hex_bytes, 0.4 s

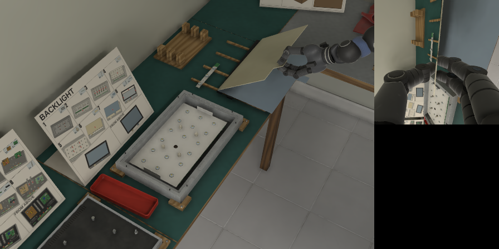R 366 1113 1339, -68 58 45, 50 82 -29, 0, tips 0 -10 175, 15 8 177, -15 8 176. Base. Camera 1304, 0 74 68, 100 0 0

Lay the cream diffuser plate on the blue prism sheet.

7F2B6686B8147EA82CFF28008008008008008008007F27EE800800800
